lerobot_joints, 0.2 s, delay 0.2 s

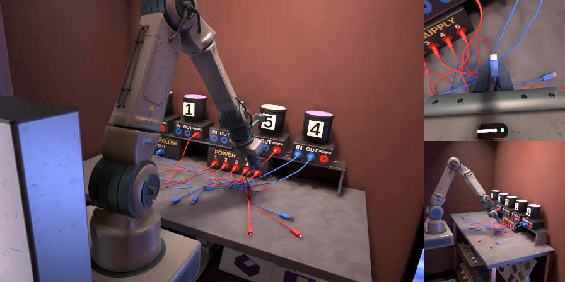R joints -4 18 -20 127 -29 1 40, 547 -144 125, 52 -24 -82, -41 -91 1, 15. Torso joints 511. Base. Camera -385 -375 502, 88 37 -30, 41 -91 6
{"j1.pos": -4.0, "j2.pos": 18.5, "j3.pos": -20.0, "j4.pos": 127.4, "j5.pos": -28.7, "j6.pos": 0.9, "j7.pos": 39.8, "grip.pos": 13, "t1.pos": 511.1, "forward.pos": 0.0, "left.pos": 0.0, "turn_left.pos": 0.0}

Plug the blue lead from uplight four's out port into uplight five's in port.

{"j1.pos": 30.6, "j2.pos": 21.4, "j3.pos": 21.7, "j4.pos": 119.5, "j5.pos": -32.1, "j6.pos": 6.9, "j7.pos": 23.3, "grip.pos": 0, "t1.pos": 511.1, "forward.pos": 0.0, "left.pos": 0.0, "turn_left.pos": 0.0}
